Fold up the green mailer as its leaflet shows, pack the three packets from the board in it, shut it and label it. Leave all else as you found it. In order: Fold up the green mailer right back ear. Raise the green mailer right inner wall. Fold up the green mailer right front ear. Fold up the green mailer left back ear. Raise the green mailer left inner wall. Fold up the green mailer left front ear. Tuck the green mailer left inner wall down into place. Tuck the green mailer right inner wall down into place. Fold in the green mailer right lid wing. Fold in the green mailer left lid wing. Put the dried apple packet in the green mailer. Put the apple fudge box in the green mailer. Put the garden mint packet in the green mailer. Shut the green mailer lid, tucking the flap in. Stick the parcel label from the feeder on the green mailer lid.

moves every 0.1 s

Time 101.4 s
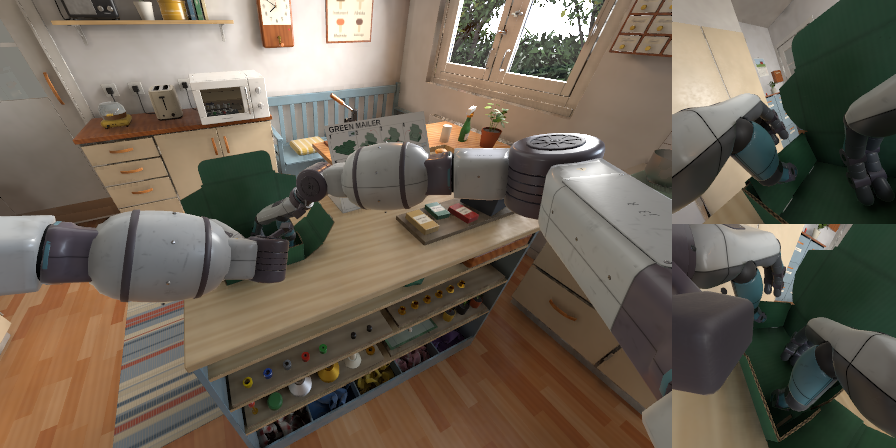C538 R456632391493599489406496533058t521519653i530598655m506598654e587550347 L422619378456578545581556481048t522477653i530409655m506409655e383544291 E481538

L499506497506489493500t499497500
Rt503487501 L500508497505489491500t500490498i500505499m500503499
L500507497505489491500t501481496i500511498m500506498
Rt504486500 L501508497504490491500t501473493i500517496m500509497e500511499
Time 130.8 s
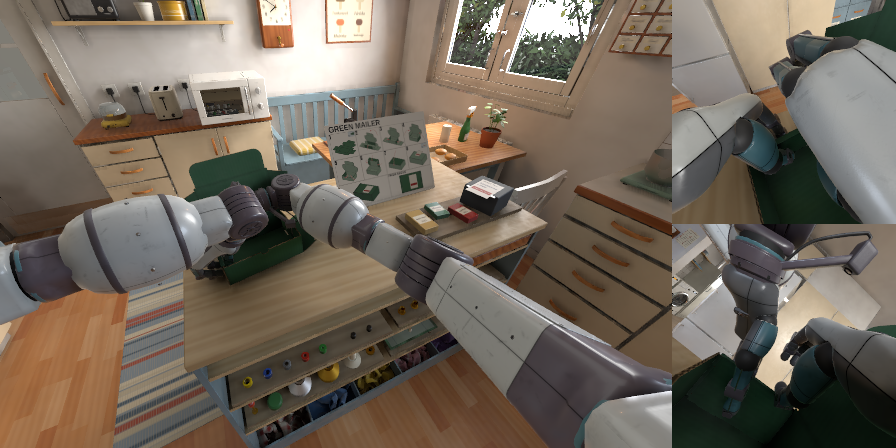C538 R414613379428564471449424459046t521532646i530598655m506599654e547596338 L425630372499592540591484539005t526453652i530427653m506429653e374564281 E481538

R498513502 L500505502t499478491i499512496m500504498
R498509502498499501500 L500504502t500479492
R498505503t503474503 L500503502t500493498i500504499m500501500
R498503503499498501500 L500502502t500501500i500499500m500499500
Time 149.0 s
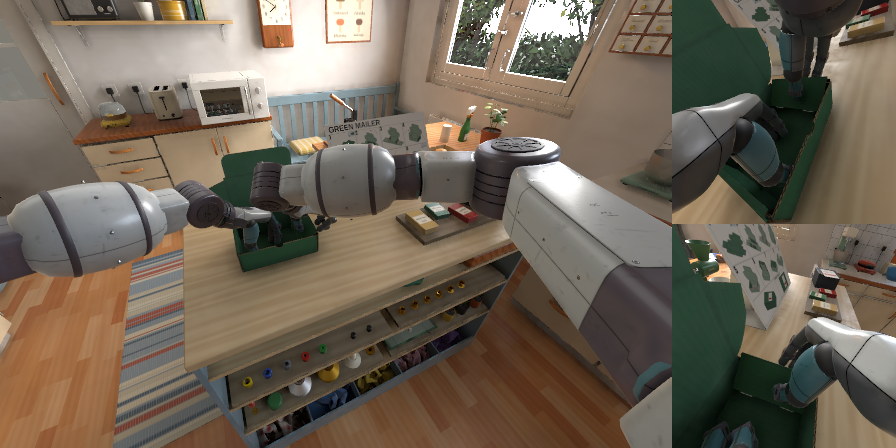C538 R481622405482593531592504540036t522529653i530585655m506585654e574553350 L451632391514599498463503407059t521480653i530402655m506401655e369551278 E481538

Lt499504500
Rt499502500 Lt501498500
Rt500502500 Lt501497500
Rt500502500 Lt501497500
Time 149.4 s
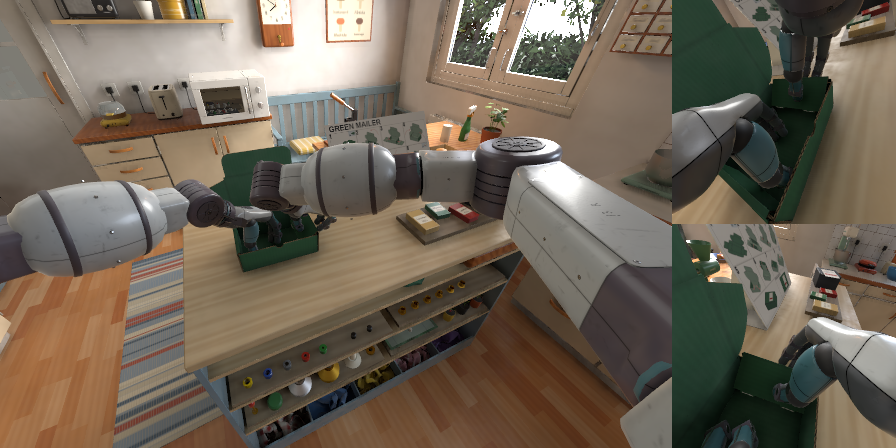C538 R481622405482593531592505540035t521529653i530585655m506585654e574552350 L451631391514599498463503407062t521484654i530402655m506402655e369551277 E481538

Rt500503500 L500504500t501497500
R502504501500500499500 L499510498501500499500
R504505500t501503500 L499516496502500499500
Rt501504500 L499517497502500499500t500496500
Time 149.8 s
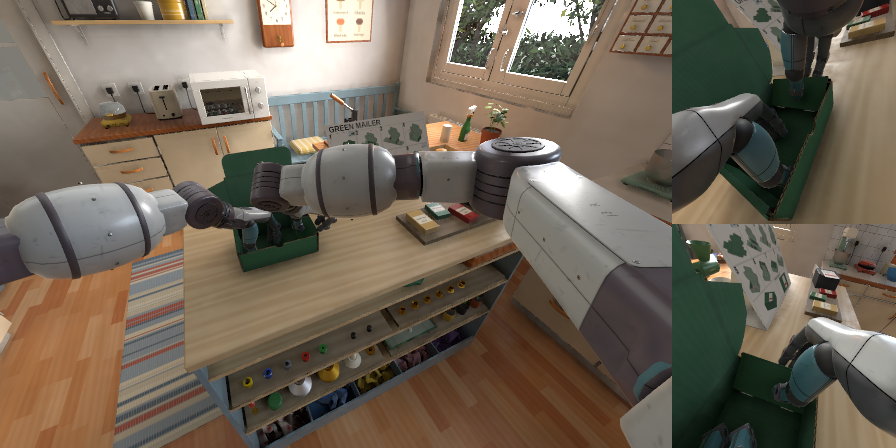C538 R481622405482593532592504540036t522529654i530585655m506585654e574553350 L450632391514599499464504407060t522482653i530402655m506402655e368552277 E481538

L500518498t500498500
R500505503499500499500t498506499
hold
Rt497506499 L500517500
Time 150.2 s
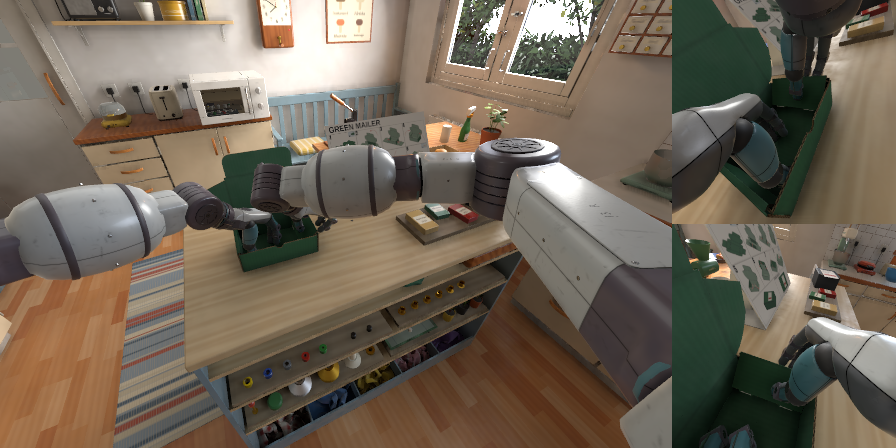C538 R481623405482593531592504540035t523529654i530585655m506585654e574553350 L450632391514599498463504407059t521481653i530402655m506402654e368552277 E481538

Rt497506499 Lt500500501
Rt496506498 Lt500501501
R500505502500500500500t496506498
R495513501498499503500t496507498
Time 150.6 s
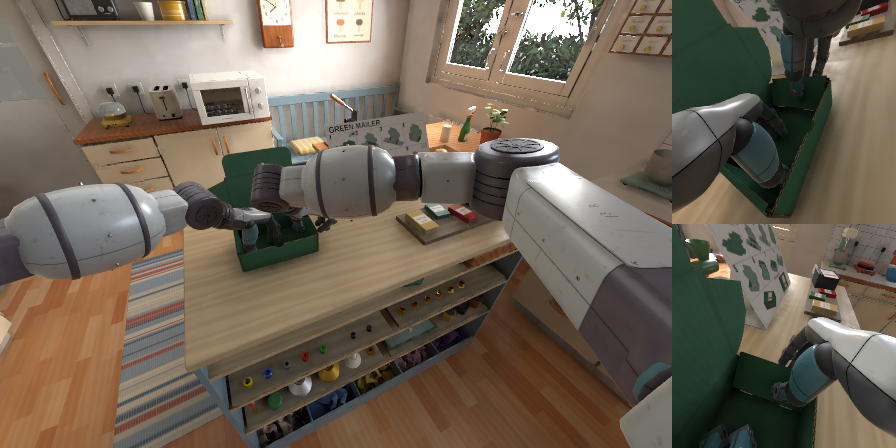C538 R481623405482593531592504540034t523530653i530585655m506585654e574553350 L450632391514599498463503407058t521481653i530402655m506402654e368552277 E481538

R491519499497497506500i500499500 Lm500499500
R491518500 Lt501502501
R495513501t500498501i500497500m500498501
R498508502t501496501i500494500m500496500 Lt501502501
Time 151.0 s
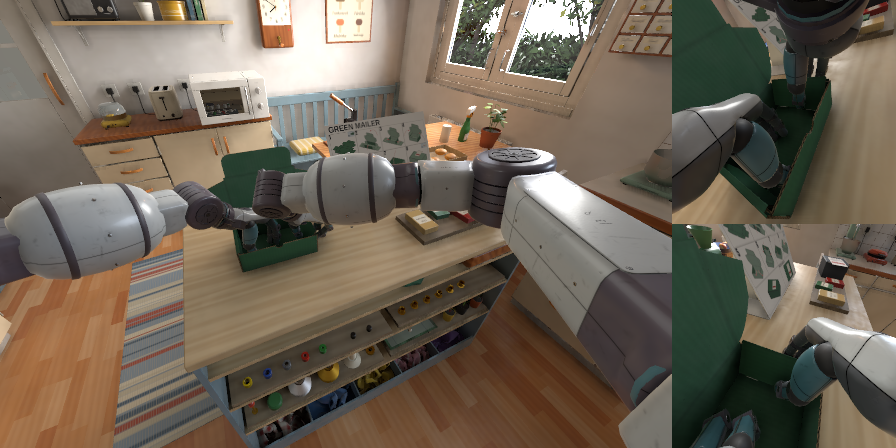C538 R478628404477593529590510542029t519535652i530584655m506585654e574557350 L450632391513599498463503407059t521481653i530402655m506402654e368552277 E481538

R501504503t502500500i500497499m500500499
R502501503t502517496i500490497m500497498 Lt501502501
R502500503t504531490i499483494m500492497
R503499504t504536487i499479493m500490497e503495500 Lt502503501
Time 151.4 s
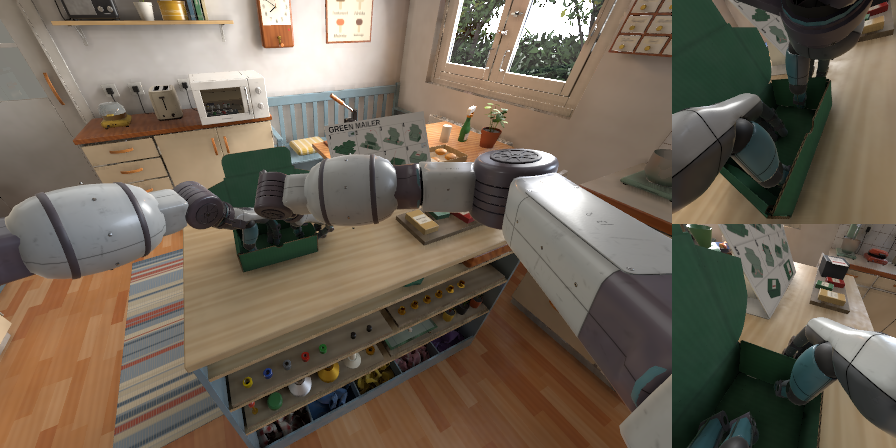C538 R479629404477593529590510542021t521539652i530580654m506581653e575557349 L450632391514599498463503407059t521481653i530402655m506401654e368552277 E481538

R504498504t504530488e504494500
R504496504t504530488i500479493m501491497
R504495504t504531488i500480493m501492498 Lt501503500m500501500
Rt504532487i500480493m501492498
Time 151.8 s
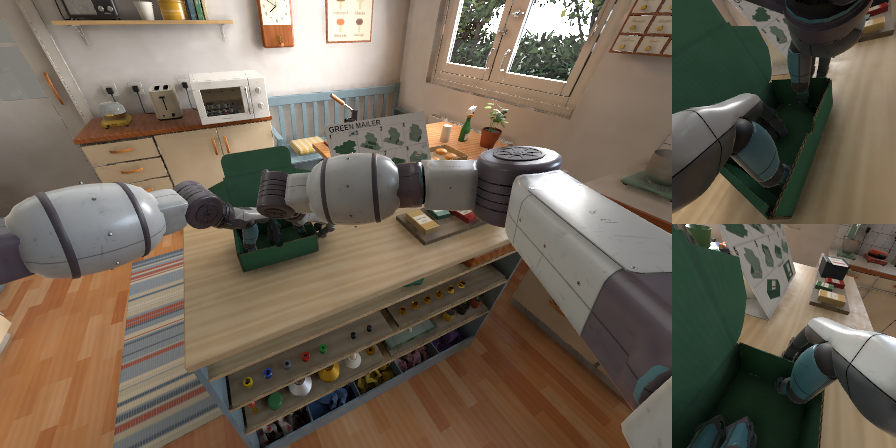C538 R480629404477593528590510542013t520542652i530574653m506575652e576556349 L450631391514599498463503407060t522482653i530402655m506402654e368552277 E481538

R502497503t505533486
Rt505534486i500481493m500493498 Lt500503501m500500501
hold
hold
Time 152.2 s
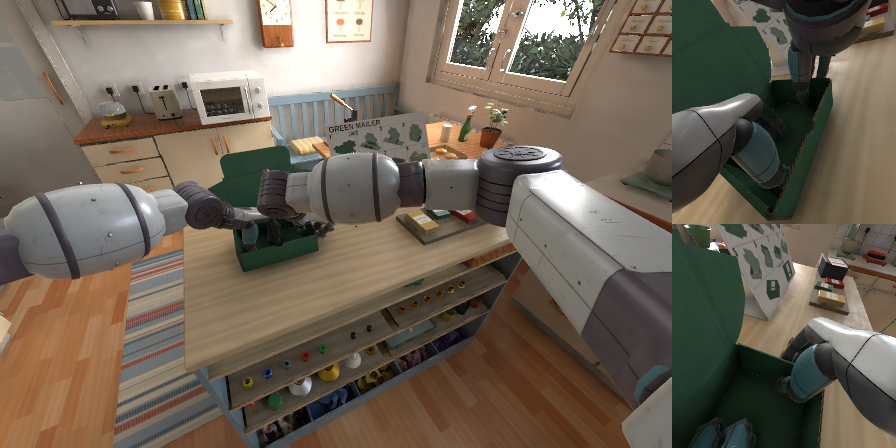C538 R481629404477593528590510542010t520542652i531573653m506574652e576556349 L450631391514599499463504407060t522482653i530402655m506402654e368552277 E481538

hold
hold
R501501503 Lm500499501
R501504503
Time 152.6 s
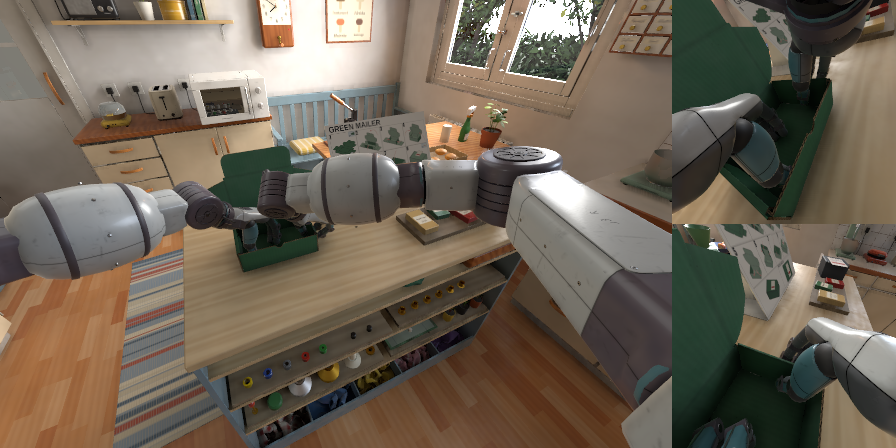C538 R481629404477593528590510542010t520543652i531572653m506573652e576556349 L450632391514599499463504407060t522482653i530402655m506402655e368552277 E481538

R501503503
R502500504t503525490i498487495m500496498
R503500504t501509498i499496499m500499500
R505500504t500499500i500501500m500501500 Lm500499500
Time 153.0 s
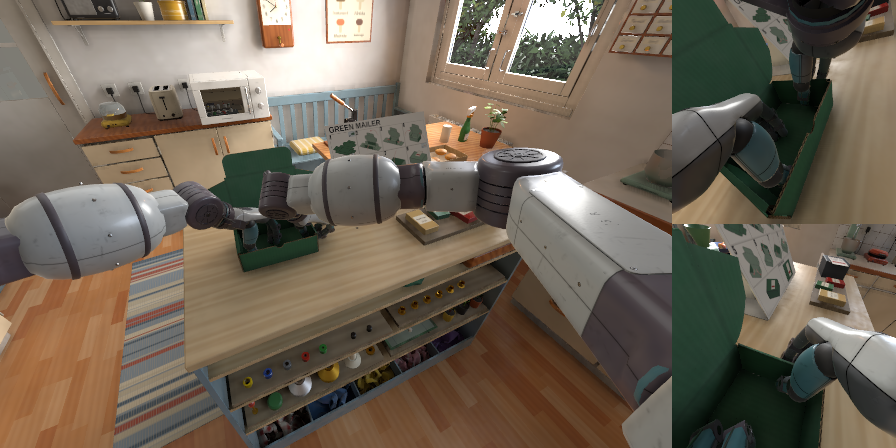C538 R481630405477593529590510542010t520542652i530572653m506573652e576557349 L450632391514599498463504407059t522482653i530402655m506402655e368552277 E481538

R505500505i501501500 Lt499504501
R505500505t500503499i501500500
R503499504504497497500t501505499i501501500
R502497504508493493500t501504498i500503500m500503500
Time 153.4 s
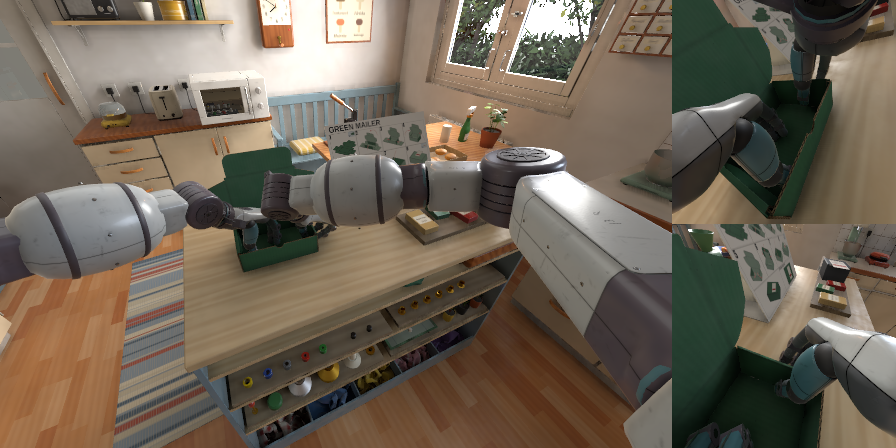C538 R482629405478592531589506545018t519535654i531573653m506574652e577556349 L450632391514599498463503407060t521481654i530402655m506401655e368552277 E481538

R500496503511491491500t501503498i500505500m500505500e497490502 Lt500505500
R500495503511490491500t501506497i500502500m500502500
R500495503511490491500t502503498i500504501m500504501
R500496503511491491500t502502499i499504501m500504502
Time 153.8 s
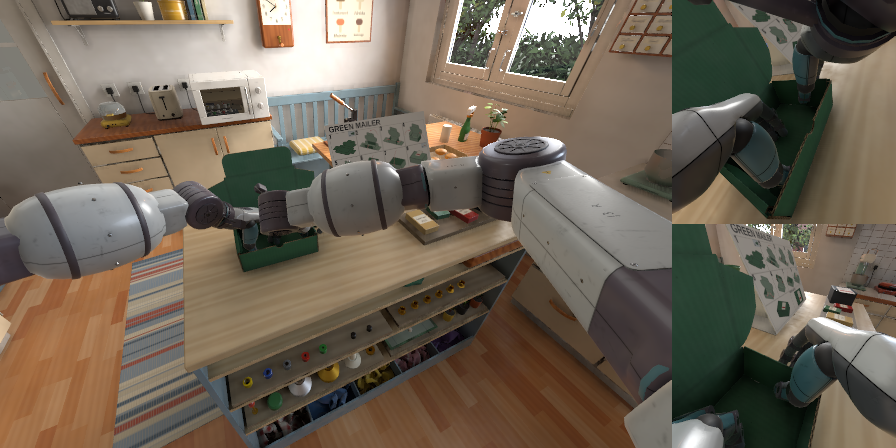C538 R482626406484589542581488557026t520532652i531578654m506579652e577553350 L450631391514599498463504407060t521482653i530402655m506401655e368552277 E481538

R499497503511491491500t502503499i499505501m500504502
R499496503511491491500t502503500i499504501m500504502 Lt500505501m500500499
R499496503512491491500t502504500i500503501e496490501
R499497503511490490500t502503500i500504500m500504500
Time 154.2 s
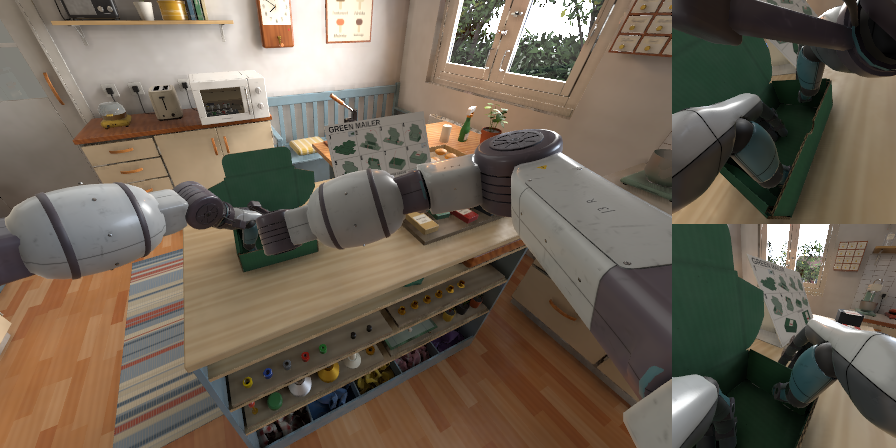C538 R482624406488583555571468563033t522530653i530583655m506583655e575551350 L450632391514599498463503407060t521482653i530402655m506402654e368552277 E481538

R499497505509490490500t501503500 Lm500500501
R499497505506490490500t500504500 Lm500500501
R499496506504490490500t500501499i500504500m500503500
R498496506504489489500t500503499i500502500m500502500 Lt500506501
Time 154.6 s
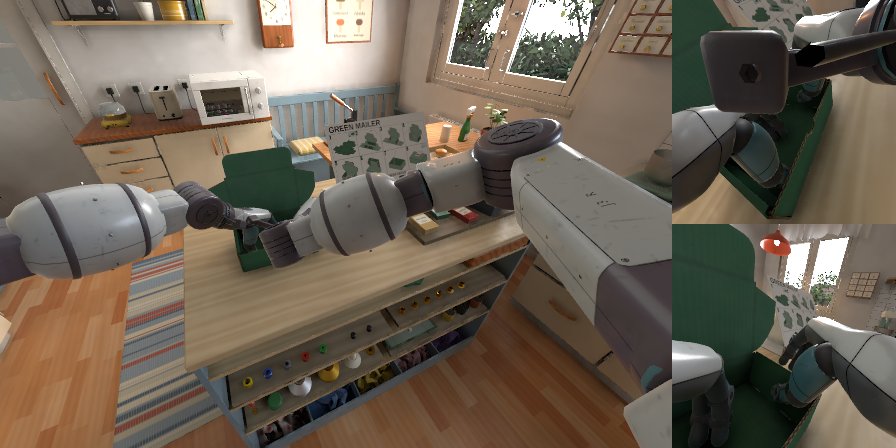C538 R481623407491580559558456568038t523528654i530586654m506586654e574547350 L450632391514599498463503407060t521482653i530402655m506401655e369552277 E481538

R498496506504489489500t499500499i500505500m500505500e502485500
R498496506504489490500t499502499i500502500m500502500e502484500
R498496506503489490500t498500499i500503500m500503500e502485500
R497498505502488489500e502486500
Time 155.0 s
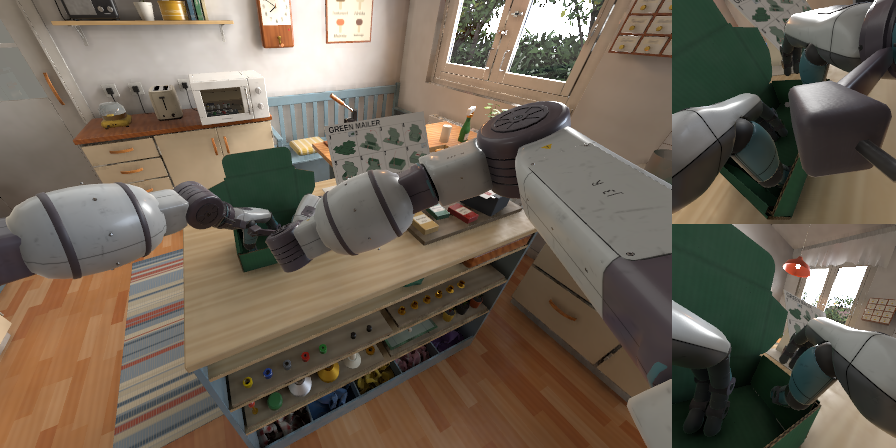C538 R480620409493578563537444574046t523524653i530590654m506590654e575541350 L450632391514599498463503407060t521482653i530402655m506401655e369552277 E481538

R497498505502488489500t498501499i500502500m500503500e504486499
R497498505501488490500t498504499i499500500m499500500
R498499505500487491500t497505500m500499500e514494497
R500502504499487492500t498504500i500499500e522502496 Lt500506500
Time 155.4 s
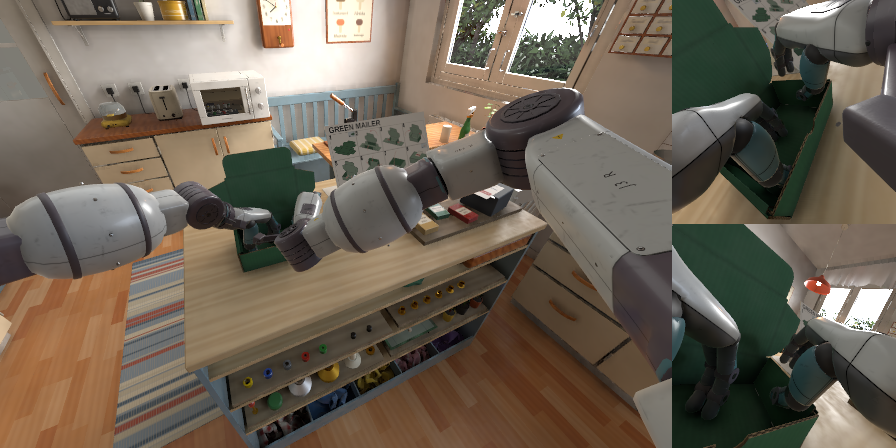C538 R479619410493578563516439578048t523523653i529591654m506591654e577537350 L450632391514599498463503407060t521482653i530402655m506401655e369552277 E481538

R501503504499486493500t498502500m501500500
R502503505499486493500t498508499i500495500m500498500 Lt500507500
R501503505500486493500t498519497i500488498m500494499e521497495
R502503505499486493500t498525495i500486497m500492498e524504494 L499517499
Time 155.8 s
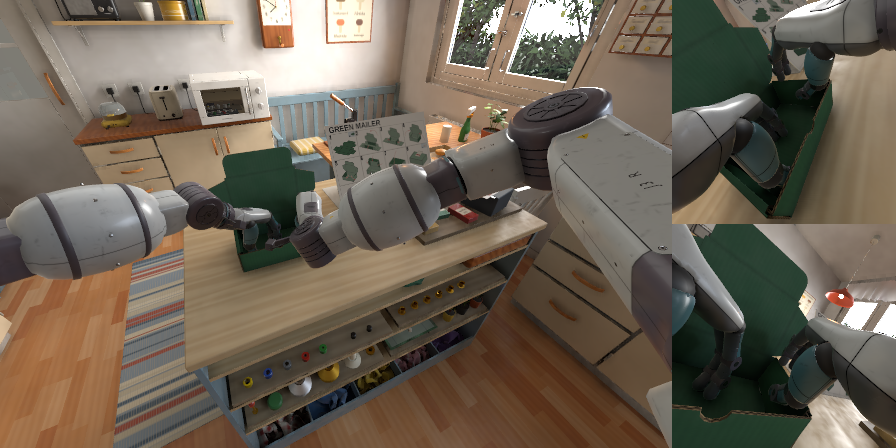C538 R478620410490579560498439579041t527526653i530585654m506588654e585536348 L450632391514599498463504407060t521482653i530402655m506402655e369552277 E481538

R503503506499488494500t498533491i500483495m500489497e523503494
R505505507498491495500t496519494i500488497m500494498
R504506506496494496500t493504499i500494499m500499500 Lt500507501
R503509506494497497500t492493502i500499500m500503501
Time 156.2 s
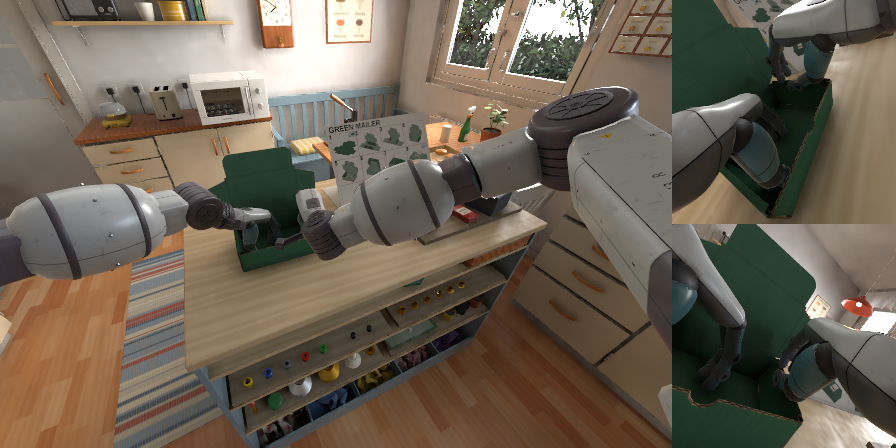C538 R478619411487581557483442580010t531549648i530579653m506580652e591536347 L450632391514599499463504407060t522482653i530402655m506402655e369552278 E481538

R502511506491500496500t491490504i500500501m500504502
R502513506488502495500t491487505i500503502 Lt500508501
R502516507485503494500t491485505i500504502m500502502e490487502
R502519508484504493500t491486503i500504502e485486503
